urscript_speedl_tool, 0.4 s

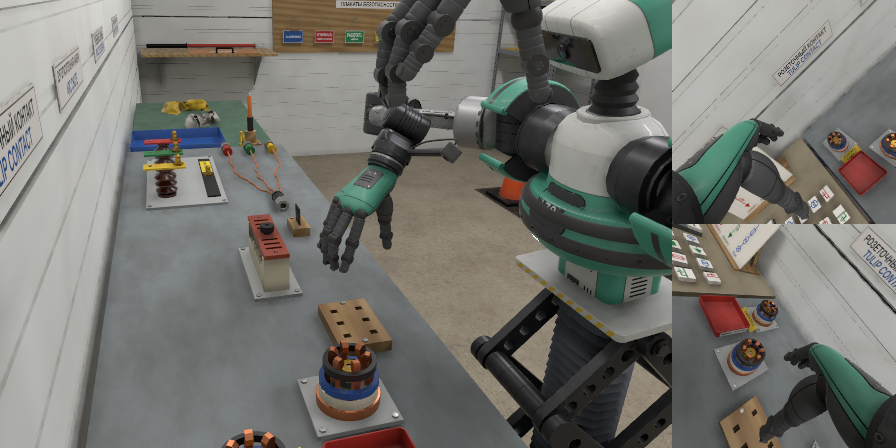R 56 389 812, -1 100 -1, -68 -2 -74, 96, tips 15 -12 123, 21 105 125, 4 106 125, -12 106 122, -28 104 102. L 100 65 431, 0 100 1, 99 0 12, 96, tips 15 12 123, 21 -106 124, 4 -106 125, -13 -107 122, -28 -104 102. Base. Camera 591, 1 39 92, 100 -2 0

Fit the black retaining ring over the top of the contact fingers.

speedl(in_tool([-0.006, -0.010, -0.009, 0.00, 0.00, 0.00]), a=5) # right
rq_move(0) # right
set_thumb([0.000, 0.000, 0.000]) # right
set_index([0.000, 0.000, 0.000]) # right
set_middle([0.000, 0.000, 0.000]) # right
set_ring([0.000, 0.000, 0.000]) # right
set_little([0.000, 0.000, 0.000]) # right
speedl(in_tool([0.000, 0.000, 0.000, 0.00, 0.00, 0.00]), a=5) # left
rq_move(0) # left
set_thumb([0.000, 0.000, 0.000]) # left
set_index([0.000, 0.000, 0.000]) # left
set_middle([0.000, 0.000, 0.000]) # left
set_ring([0.000, 0.000, 0.000]) # left
set_little([0.000, 0.000, 0.000]) # left
set_base([0.000, 0.000, 0.000])
